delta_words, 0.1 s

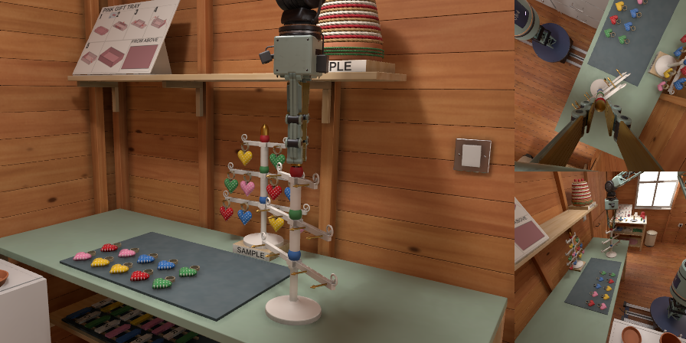R 88 134 1021, 0 100 0, 32 0 95, 25. Base. Camera 510, 0 17 99, 100 -1 0

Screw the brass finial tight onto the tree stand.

R right 0 cw 21 close 8
